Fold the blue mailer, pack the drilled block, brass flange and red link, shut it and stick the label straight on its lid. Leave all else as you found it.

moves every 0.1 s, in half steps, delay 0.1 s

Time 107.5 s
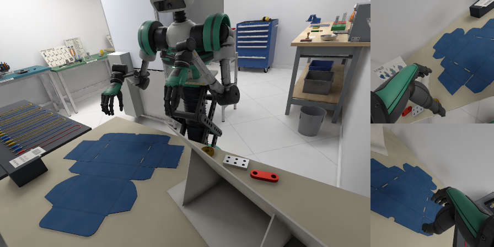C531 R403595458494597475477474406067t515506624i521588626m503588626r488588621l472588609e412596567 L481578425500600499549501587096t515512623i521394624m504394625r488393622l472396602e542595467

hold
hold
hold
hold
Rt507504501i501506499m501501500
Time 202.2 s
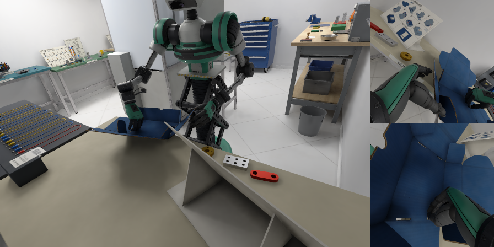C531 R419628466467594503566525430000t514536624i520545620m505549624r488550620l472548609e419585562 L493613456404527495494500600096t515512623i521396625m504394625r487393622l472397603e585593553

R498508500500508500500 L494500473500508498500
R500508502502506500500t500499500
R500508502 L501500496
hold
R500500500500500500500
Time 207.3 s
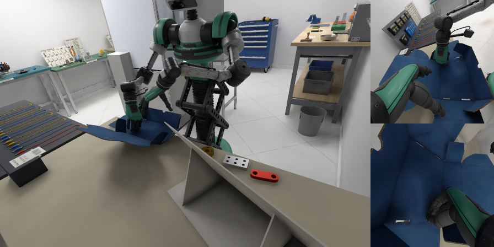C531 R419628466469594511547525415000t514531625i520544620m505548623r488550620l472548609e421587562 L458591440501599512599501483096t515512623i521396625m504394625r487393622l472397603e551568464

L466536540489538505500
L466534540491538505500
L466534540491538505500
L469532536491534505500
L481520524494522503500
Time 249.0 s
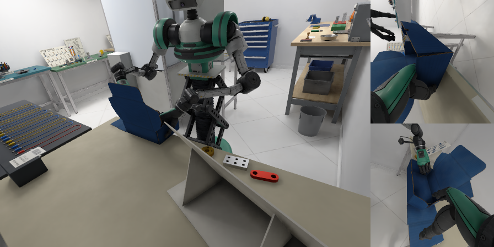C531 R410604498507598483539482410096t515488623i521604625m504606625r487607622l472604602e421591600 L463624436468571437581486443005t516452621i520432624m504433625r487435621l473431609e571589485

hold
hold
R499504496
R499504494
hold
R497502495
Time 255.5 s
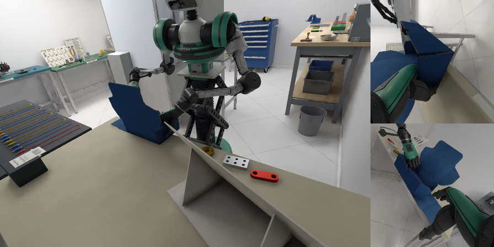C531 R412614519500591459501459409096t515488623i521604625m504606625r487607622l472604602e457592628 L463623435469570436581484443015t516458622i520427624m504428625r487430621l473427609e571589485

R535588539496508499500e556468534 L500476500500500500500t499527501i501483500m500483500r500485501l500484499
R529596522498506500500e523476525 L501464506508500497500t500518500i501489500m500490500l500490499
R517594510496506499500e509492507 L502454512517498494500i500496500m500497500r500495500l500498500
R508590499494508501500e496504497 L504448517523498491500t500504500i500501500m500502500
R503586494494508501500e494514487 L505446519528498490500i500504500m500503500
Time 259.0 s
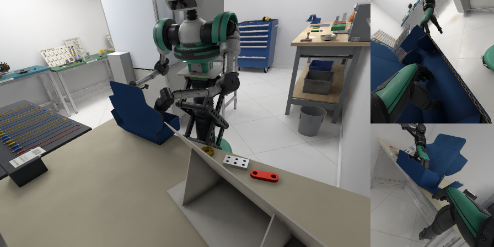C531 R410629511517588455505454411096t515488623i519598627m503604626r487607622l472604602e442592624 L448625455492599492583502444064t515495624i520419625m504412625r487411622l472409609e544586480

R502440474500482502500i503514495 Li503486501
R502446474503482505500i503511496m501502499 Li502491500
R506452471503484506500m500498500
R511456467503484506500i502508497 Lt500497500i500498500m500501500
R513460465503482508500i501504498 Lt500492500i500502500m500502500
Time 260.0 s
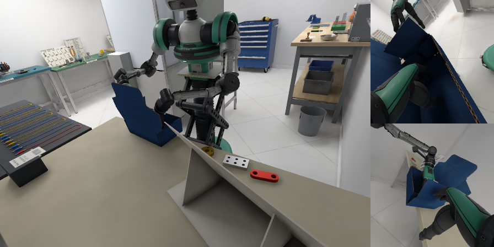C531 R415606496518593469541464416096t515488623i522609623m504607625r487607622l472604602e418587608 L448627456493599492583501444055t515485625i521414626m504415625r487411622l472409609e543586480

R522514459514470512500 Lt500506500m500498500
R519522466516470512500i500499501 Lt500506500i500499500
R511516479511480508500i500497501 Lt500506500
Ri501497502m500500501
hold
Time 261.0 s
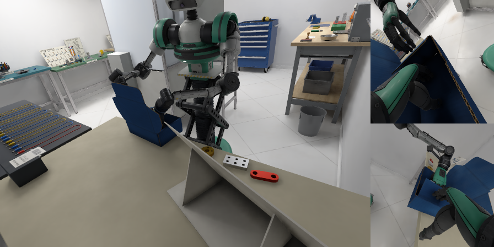C531 R420609487514598483563478425096t515488623i522606624m504605625r487607622l472604602e412585590 L448627456494599491583500444063t514491624i520413625m504413625r487411622l472409609e543586480

hold
Rm501502500
hold
Rm501503500
hold
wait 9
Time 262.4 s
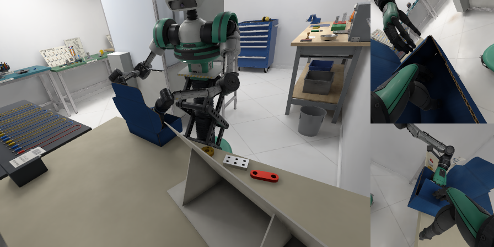C531 R420609487514598484563478425096t515488623i522606624m504606625r487607622l472604602e412585590 L448627456494599491583500444064t514492624i520413625m504413625r487411622l472409609e543586480

hold
Ri499499501m500502500
hold
hold
hold
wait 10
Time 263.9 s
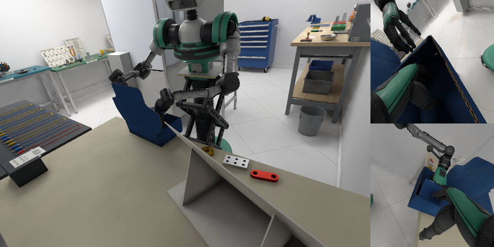C531 R420609487514598484563478425096t515488623i521605624m504606625r487607622l472604602e412585590 L448627456494599491583500444064t514492624i520413625m504413625r487411622l472409609e543586480

hold
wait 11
Rm500502499
hold
hold
Rm500502500
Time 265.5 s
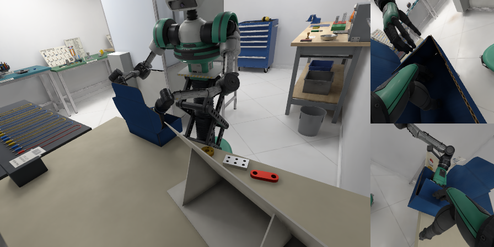C531 R420609487514598484563479426096t515488623i521605624m504607625r487607622l472604602e412585590 L448627456494599491583500444064t514492624i520413625m504413625r487411622l472409609e543586480

hold
hold
Rm500502501
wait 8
Rm501502499
hold
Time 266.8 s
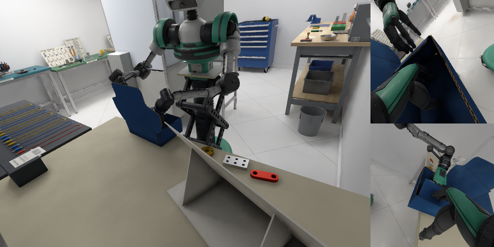C531 R420609487514598484563479426096t515488623i521605624m504606626r487607622l472604602e412585590 L448627456494599491583500444064t514492624i520413625m504413625r487411622l472409609e543586480

hold
hold
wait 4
Rm500501501
hold
hold
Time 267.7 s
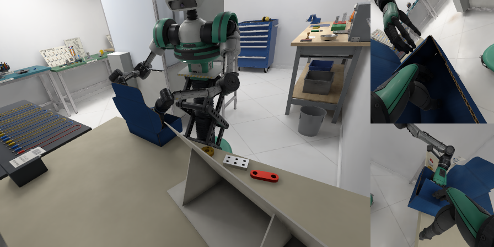C531 R420609487514598484563478425096t515488623i521605624m504607625r487607622l472604602e412585590 L448627456494599491583500444064t514492624i520413625m504413625r487411622l472409609e543586480

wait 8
Rm501501499
hold
Lt501496500i501502500m500505500r500509500l500503501
L505514495500500500500t501490500i500506501m500507500r500510499l500510500
L507512493505498505500t501482498i500510500m500508499
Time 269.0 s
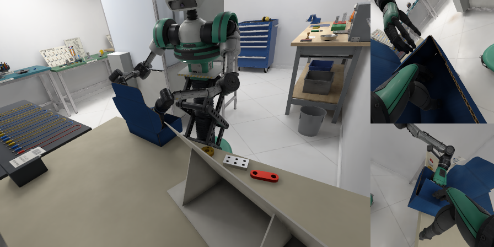C531 R420609487514598484563478425096t515488623i521605624m504607625r487607622l472604602e412585590 L448627456494599491583500444063t514492624i520413625m504414625r487413622l472410609e543586480

Rm500500501 L509512493509498509500t502474497i500514500m500507499l500505499
L509514493509500511500t502475496i500511499m500506499r500502500l500502500
L506514497507502509500t502476496i500509499m500507500r500505500l500504500
L504516499t502482496i500509498m500508499r500508500l500508500
L500512500504500501500t502488497i500508498m500508499r500508500l500508500
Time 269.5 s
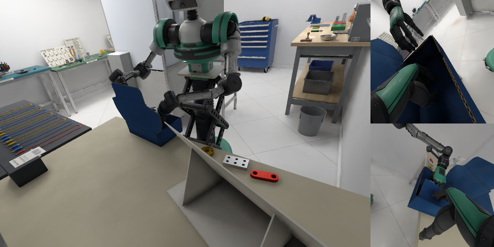C531 R420609487514598484563478425096t515488623i521605624m504606625r487607622l472604602e412585590 L450627454487599496583508444026t515468621i521429625m504425624r487423621l472421609e546587480

Lt501492499i500508499m500507499r500507500l500507500
Lt500495499i500508499m500506499r500505500
Lt500496500i500508499m500505500
R500500498500500500500 L500500498500500500500t500496499i500508499m500504500l500501500
Rm500498500 Lt500496499i500507499m500504500
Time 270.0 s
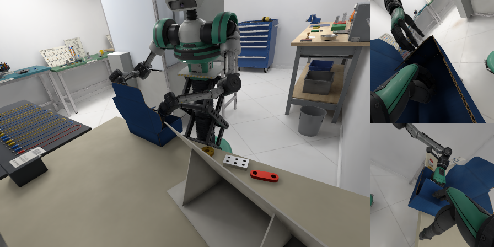C531 R420609487514598484563478425096t515488623i521605624m504608625r487607622l472604602e412585590 L450628454486599498582510444003t517454619i520437623m504437623r487433621l472431609e546587481

Li500506499m500502500
Li500505499
Rm500498501
Lt498520506i500492502m500494502
hold
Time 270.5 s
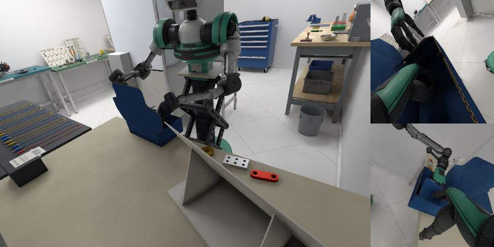C531 R420609487515597483563478426096t515488623i521605624m504607625r487607622l472604602e412586591 L450628454486599498583510444000t517453619i521442623m504440623r487434621l472431609e546587481

Li500491502
Rm500498501 Lt500513503i500497501
Rm500497501 Lt500512502
Lt500513502
Lt500513502
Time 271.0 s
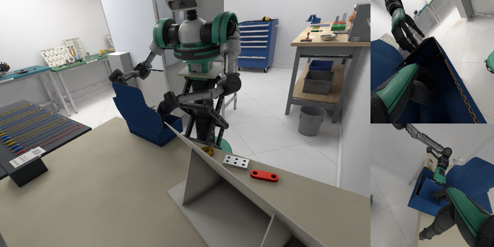C531 R420609487515597483563478426096t515488623i521605624m504607625r487607622l472604602e412585591 L449627454486599497582510444017t515466623i521433625m504434625r487434621l472431609e546587481

Lt500513503
Rm499496500 L506512499t500513503
L510516499
L512518498t500512502
L511520493t502513502
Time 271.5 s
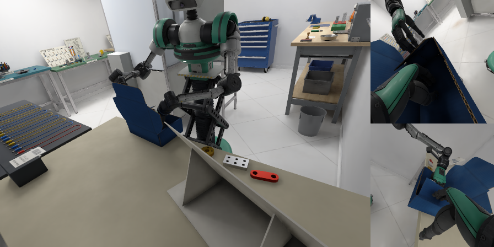C531 R420609487515597483563478426096t515488623i521605624m504605625r487607622l472604602e412585591 L450627455486599497582510444021t514470624i521434625m504434625r487434621l472431609e546587481

L511520493t502515502
Rm501499501 L511520491t503516503
L513520492t503518503
L513520492t503519503
Rm500499500 L513520494t503520503
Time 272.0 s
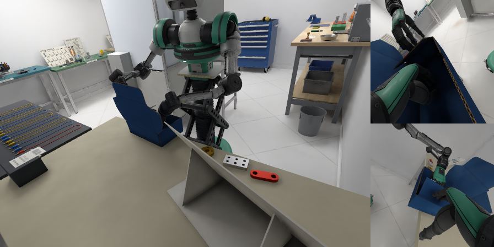C531 R420609487515597483563478426096t515488623i521605624m504606625r487607622l472604602e412586591 L451627454486599497582510444018t514467623i521434625m504434625r487434621l472431609e547587480

L513520494t503521503
L513522492
Rm500501500 Lt502521503
L509524495499500494500
L508524497493500489500t502520502
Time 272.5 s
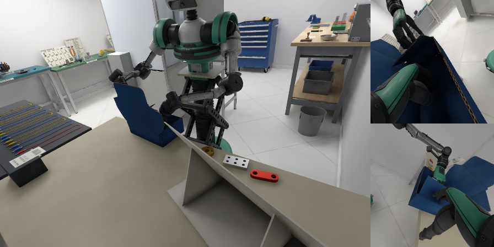C531 R420609487514597483563478426096t515488623i521605624m504605625r487607622l472604602e412586591 L452627453486599497582510444022t516471624i521434625m504434625r487434621l472431609e548587480

L506526497492500487500
L507526495494500487500t502521502
L506524497497500492500
L508524497t501516501
Lt501512501i501499500
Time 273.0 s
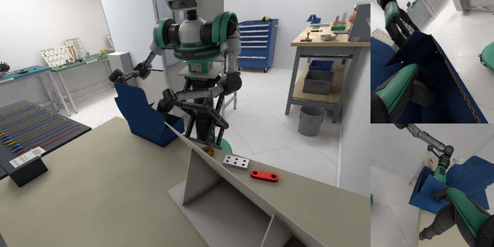C531 R420609487514598483563478426096t515488623i521605624m504606625r487607622l472604602e412585591 L452627453494599491583499444029t515478625i521435625m504434625r487434621l472431609e546586479

Ri501501500 Lt502508500
Lt502505500
Lt502503500
Lt501500501
Lt501498501i500498501
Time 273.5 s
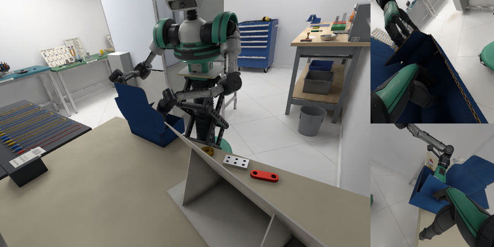C531 R420609487514598483563478425096t515488623i521605624m504606625r487607622l472604602e412585590 L452627453494599490583499444033t515482625i521435625m504434625r487434621l472431609e546586479

Rm500501500 Lt501497500
Lt501496500
Lt501495499
Lt501493499
Lt501492499
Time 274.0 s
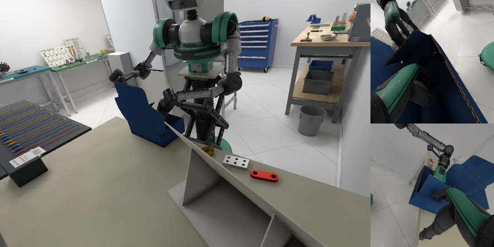C531 R420609487514598483563478425096t515488623i521605624m504606625r487607622l472604602e412585590 L452627452494599491583500444032t515480626i521433625m504434625r487434621l472431609e546586479

Ri500502499 L504524499500500498500t502490499i500500501
Lt502489499
Rm500502500 Lt502489498i501501501
Ri500502499 Lt501492498
hold
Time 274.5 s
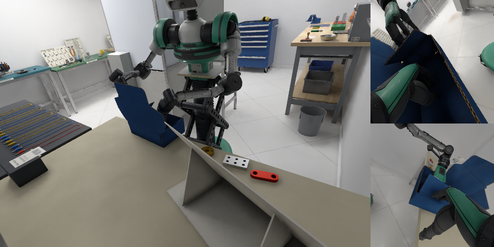C531 R420609487514598483563478425096t515488623i521604625m504606625r487607622l472604602e412585591 L452627453494599491583500444022t516472625i521435625m504434625r487434621l472431609e546586479

Lt499502500
Lt498505501
Ri500504499 Li500498501
Li500497501
hold
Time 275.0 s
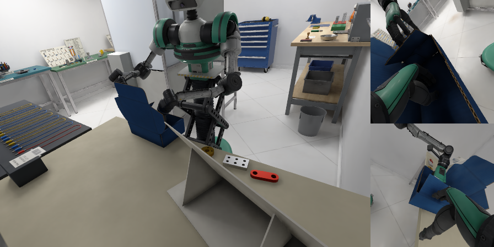C531 R420609487514598483563478425096t515488623i521603625m504606625r487607622l472604602e412585591 L452627453493599492583501444022t515471624i521435625m504434625r487434621l472431609e546586479

hold
Li500497500
hold
Li501496501
hold
Ri500502499
Rm500502499
Lt500502500
hold
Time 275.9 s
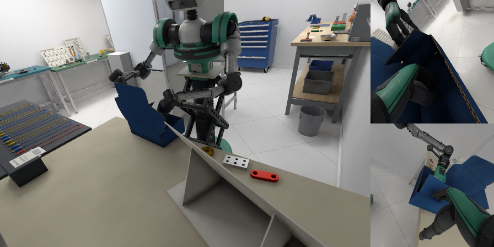C531 R420609487514598483563478426096t515488623i521605624m504607625r487607622l472604602e412585591 L452627453493599491583501444022t515472624i521434625m504434625r487434621l472431609e546586479

hold
Lt500501501
Rm500500501
hold
Rm500499500
Ri500499500
Lt500502500
hold
Ri500497501
Li500497502
Ri500497501 Lt500502501
Ri500498501 Li500496502
Ri500497501 Lt500499500
Ri500496501 L506524497500500498500
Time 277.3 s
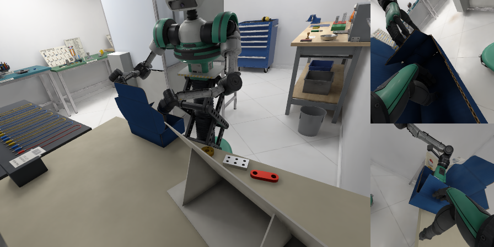C531 R420609487514598483563478426096t515488623i521604624m504606625r487607622l472604602e412585591 L452627453493599492583501444024t515473625i521435626m504434625r487434621l472431609e546586479

Ri500497501 L509522495507500505500
R502498498500504500500i500502500 L509520495513500512500
R510486501500514498500i500505499m500500501 L506518497516500518500t501501500i501496500
R516478500498518498500 L506516497517500523500i500501499
R521478491496514497500i500504498 L506516497521500525500i500503498
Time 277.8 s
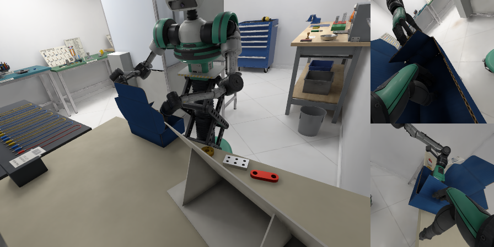C531 R421608488514597483560478423096t515488623i521603625m504606625r487607622l472604602e412586592 L453627452485599499582512444024t515471624i521431627m504434625r487434621l472431609e548587480

R523488483 L505516497519500521500t501503501
R521504479500498498500 L502518498513500512500
R519516476500494500500 L500518502505500505500
R517524478504490503500i501504499m500501499 Lt501505502
R513524482505490505500i501503499m500502499 Lt501506502
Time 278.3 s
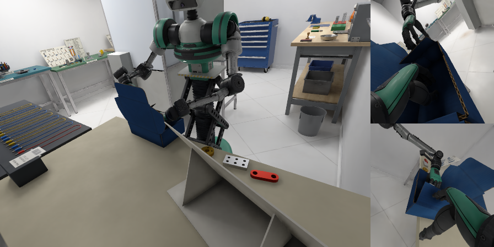C531 R427606484514597480556476421096t515488623i521603625m504605626r487607622l472604602e414587590 L454626451471595509580529447021t515470623i521434625m504434625r487434621l472431609e550589482

R506516489
Lt501506502
Rm501502500 Lt501507502
hold
R498502498 Lt502508502
Rm500501500
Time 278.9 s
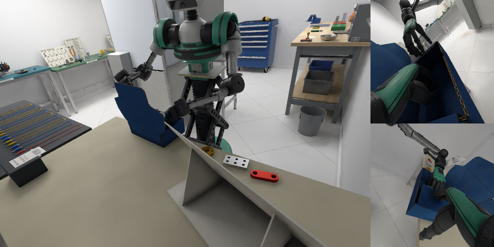C531 R429609482513598483560478423096t515488623i521606624m504607625r487607622l472604602e414587587 L454626451471595509580529447022t515471624i521434625m504434625r487434621l472431609e550589482

Lt502508502
hold
Lt502509501
hold
hold
Lt502509502
hold
Rm500500501 Lt502510502
hold
Lt502510502
Rm499500500
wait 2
Lt502510503
Lt502511503
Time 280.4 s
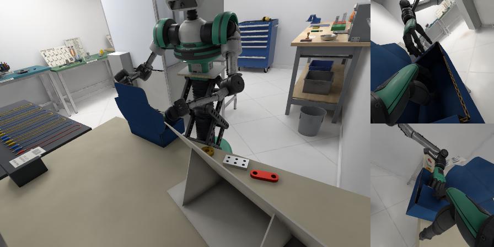C531 R429609482513598483560478423096t515488623i521606624m504607626r487607622l472604602e414587587 L454626451471595509579530447023t515472624i521434625m504434625r487434621l472431609e550589482

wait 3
Lt502511501
hold
hold
Rm500499499 Lt502512501
hold
Rm500499500
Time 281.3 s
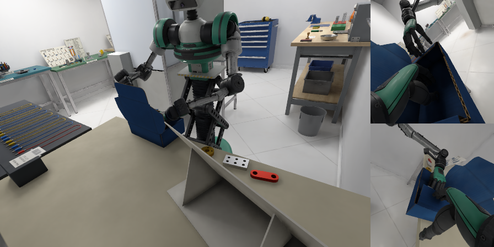C531 R429609482513598483560478423096t515488623i521606624m504607625r487607622l472604602e414587587 L453626451471595509579529447023t515472624i521434625m504434625r487434621l472431609e550589482

hold
hold
hold
hold
Lt502511502
Rm500499501
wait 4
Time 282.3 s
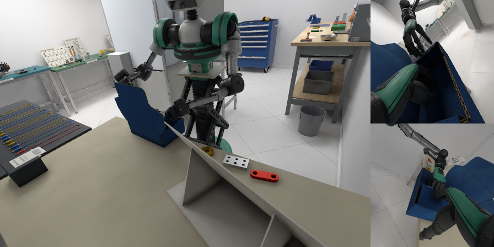C531 R429609482513598483560478423096t515488623i521606624m504607625r487607622l472604602e414587587 L453626451471595509579530447023t515472624i521434625m504434625r487434621l472431609e550589482

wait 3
R506516489507488507500t500504501i500496501m500498500r500498500l500499501 Lt502510502
R511530479512476516500t500511502i500491501m500493500r500493500l500495503
R509534475507474523500m500488500r500488500l500491505
R501534478500478530500t500508501i500494500m500488500r500489500l500492504
R495530481489484533500t500505500i500494500m500495500r500496500l500497502
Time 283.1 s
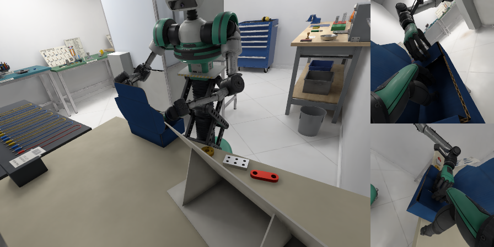C531 R430614478503599488572490432085t515498624i521597625m504598625r488597622l472598606e413586580 L453626451471595509579530447023t515472624i521434625m504434625r487434621l472431609e550589482

R488526482483490532500t500501500i500498500m500500501r500497500l500497501 Lt502510503
R484524482481494534500t500506501i499496501m500499500r500496500l500496502
R481522479481498534500i499496501m500499500
R481520479479500533500t500506501i499494501m500497500r500496500l500499500
R482518481479498533500t500503500 Lt502511501
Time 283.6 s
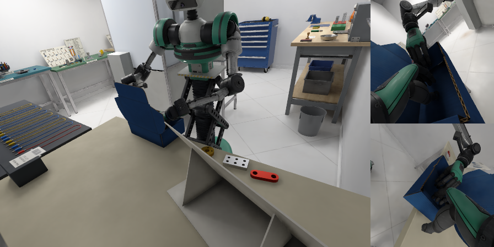C531 R426620473475593473578503437074t515505625i521595625m504594625r488591622l473591608e414586580 L454625451471595509579530447022t515471625i521434625m504434625r487434621l472431609e550589482

R486516484477498533500m500499500
R488514486478496531500t500501500m500499500 Lt502512501
R490512486478496531500t500501499i500495500r500499500l500499501
R490512486478496529500t500494499i500499500r500504500l500501500
R493508491485498520500l500502499
